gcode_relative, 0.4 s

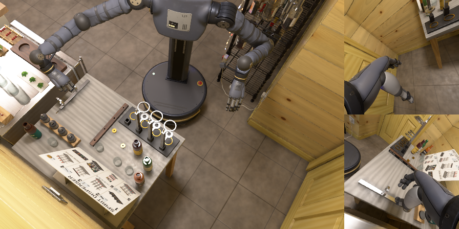R 504 -519 117, 0 0 -100, 39 92 0, 31, tips 15 24 124, 24 69 125, 6 70 125, -10 40 66, -21 39 60. L 394 347 145, 0 0 -100, -100 0 0, 96, tips 15 12 123, 21 -106 124, 4 -106 125, -13 -107 122, -28 -104 102. Base. Camera 1155 137 1463, -42 -5 -91, -21 98 4

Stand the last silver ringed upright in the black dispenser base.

T1 G91 G1 X0.0 Y-0.2 Z-12.1 A0.0 B0.0 C0.0 S31.0
